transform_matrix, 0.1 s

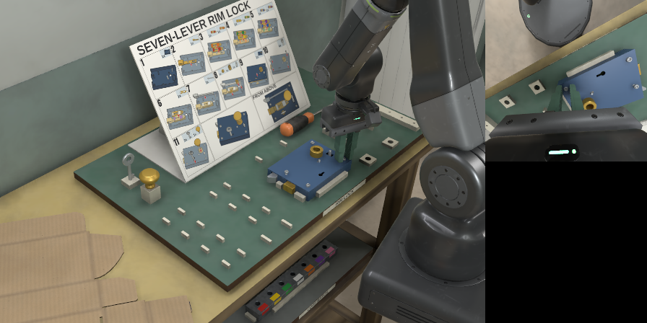R 333 -167 881, 0 0 -100, 56 83 0, 14. Base. Camera -36 885 1694, 40 -68 -61, -85 -52 2
matrix: -0.830 0.557 -0.002 0.333 0.557 0.830 0.001 -0.167 0.002 0.000 -1.000 0.881; gripper: 0.014
base: 0.000 0.000 0.000

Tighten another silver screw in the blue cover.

matrix: -0.830 0.558 -0.002 0.333 0.558 0.830 0.001 -0.167 0.003 0.000 -1.000 0.881; gripper: 0.000
